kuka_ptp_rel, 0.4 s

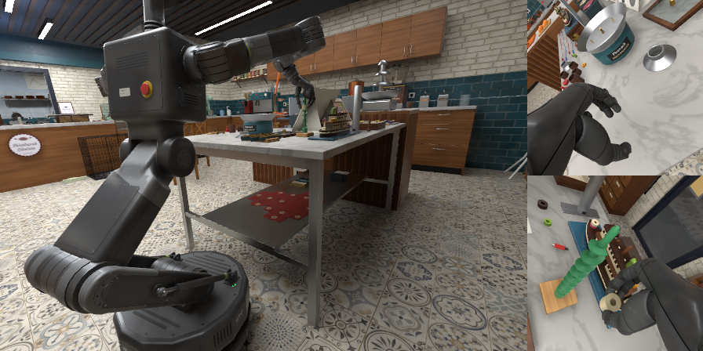R joints 120 46 -110 90 70 -96 105, 575 -348 959, 0 1 -100, 43 -90 -1, 19, tips 15 27 125, 25 62 126, 6 61 125, -10 42 56, -22 42 51. L joints 100 68 -80 124 75 -70 39, 460 231 952, 0 0 -100, -94 34 0, 48, tips 15 -15 125, 24 -78 126, 6 -78 126, -9 -40 66, -21 -39 59. Torso joints 209. Base. Camera -561 -659 934, 87 42 -27, 43 -90 -4

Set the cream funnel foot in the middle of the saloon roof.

R: PTP_REL {A1 -0.18, A2 -1.83, A3 -0.69, A4 -21.60, A5 -0.30, A6 4.17, A7 -13.58}
R: GRIP(4.4)
L: PTP_REL {A1 0.05, A2 0.00, A3 0.02, A4 0.01, A5 0.03, A6 -0.04, A7 0.01}
